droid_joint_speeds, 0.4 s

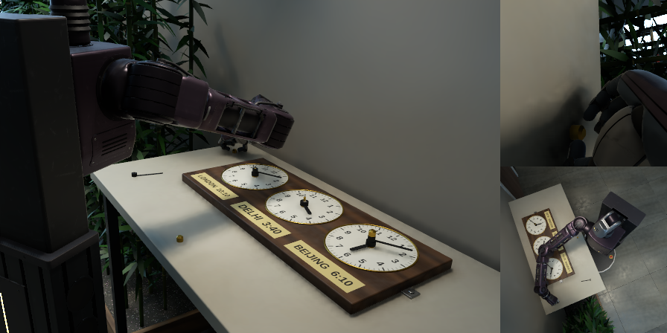R joints 66 25 -72 63 99 -51 -91, 622 -27 5, 48 11 -87, -23 97 0, 13, tips 14 22 90, 14 58 91, 5 36 62, -8 34 55, -18 32 50. Torso joints 641. Base. Camera -567 -667 474, 84 41 -36, 45 -89 3

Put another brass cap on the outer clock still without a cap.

[0.00, -0.03, 0.01, -0.07, 0.02, -0.02, -0.07, 0.86, 0.002, 0.005, 0.001, 0.002, -0.004, -0.001, 0.000, 0.000, 0.000, 0.000, 0.000, 0.000, 0.000, 0.000, 0.000, 0.000, 0.000, 0.000, 0.000]
